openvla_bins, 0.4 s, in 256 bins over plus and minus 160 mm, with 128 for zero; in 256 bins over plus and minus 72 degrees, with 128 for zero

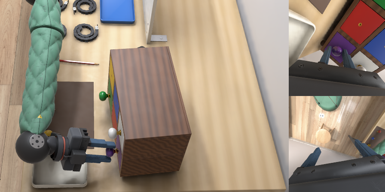R -664 -153 1061, -11 60 80, 78 -44 43, 110. L -99 155 1314, 90 12 42, 30 -86 -40, 36. Camera 1222, 10 -60 -80

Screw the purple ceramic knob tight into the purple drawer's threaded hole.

128 128 128 128 128 128 255 128 128 128 181 134 153 58
